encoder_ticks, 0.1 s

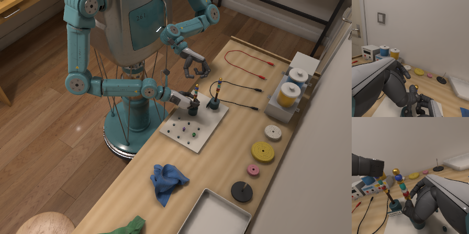R joints 10 28 -44 103 4 -23 93, 438 -28 108, 19 84 -50, 98 -22 0, 0, tips 18 34 107, 19 54 109, 7 44 63. L joints 40 16 -82 119 -25 -97 142, 422 -19 215, 59 -56 -58, -71 -71 -3, 12, tips 17 -28 106, 17 -66 108, 6 -43 74. Torso joints 402. Base. Camera 891 -759 1133, -36 47 -81, 75 66 5
2158,2365,1549,3223,2095,1787,3101,0,18,34,107,19,54,109,7,44,63,2499,2232,1114,3407,1761,939,3665,12,17,-28,106,17,-66,108,6,-43,74,402,0,0,2048

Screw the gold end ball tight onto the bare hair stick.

2159,2365,1548,3223,2095,1787,3101,0,20,48,99,22,41,99,7,45,63,2480,2214,1121,3371,1743,944,3697,12,17,-27,106,17,-66,108,6,-44,75,401,0,0,2048
